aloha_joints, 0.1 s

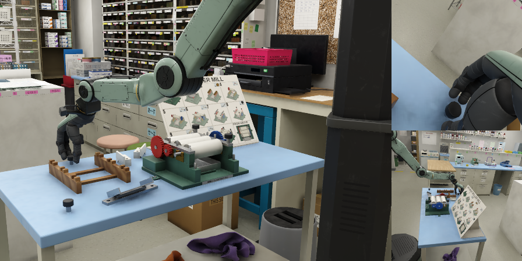R joints 15 32 54 -5 -49 9, 764 -176 29, 0 0 -100, 93 -37 -1, 40, tips 19 27 149, 30 85 150, 9 86 150, -13 48 80. Torso joints 784. Base. Camera -135 867 420, 39 -89 -22, -92 -40 2
[0.258, 0.551, 0.946, -0.095, -0.862, 0.159, 0.34, 0.019, 0.027, 0.149, 0.030, 0.085, 0.150, 0.009, 0.086, 0.150, -0.013, 0.048, 0.080, 0.784, 0.000, 0.000, 0.000]

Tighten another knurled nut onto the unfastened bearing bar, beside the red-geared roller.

[0.258, 0.551, 0.945, -0.096, -0.857, 0.159, 0.35, 0.018, 0.027, 0.148, 0.030, 0.085, 0.150, 0.009, 0.085, 0.150, -0.013, 0.048, 0.080, 0.784, 0.000, 0.000, 0.000]
